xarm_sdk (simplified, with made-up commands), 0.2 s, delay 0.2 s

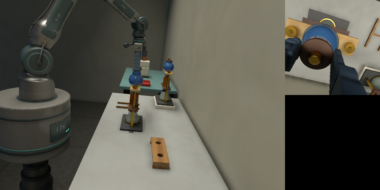R 378 408 341, 2 3 -100, -30 95 2, 54. Base. Camera 750 -787 557, -25 92 -29, 95 29 10
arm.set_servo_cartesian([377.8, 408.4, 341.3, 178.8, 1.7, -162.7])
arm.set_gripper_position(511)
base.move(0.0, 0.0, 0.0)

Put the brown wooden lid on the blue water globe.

arm.set_servo_cartesian([377.8, 408.5, 331.3, 178.8, 1.7, -162.7])
arm.set_gripper_position(417)
base.move(0.2, -0.1, 0.0)
